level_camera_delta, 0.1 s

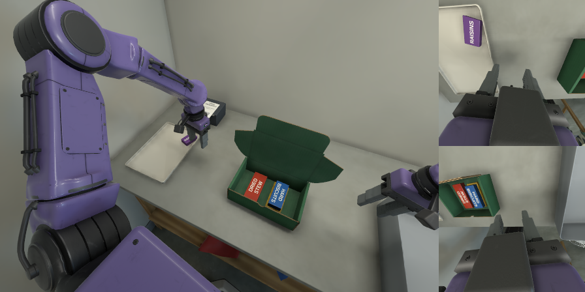R 388 462 206, -23 97 12, 85 26 -46, 42. L -82 543 506, 1 100 -1, 77 -1 -64, 53. Base. Head 34 49. Camera 662, 0 75 66, 100 0 0

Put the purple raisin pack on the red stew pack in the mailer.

R500500500500500500500 L457508579501507501500 B500500500 E499500
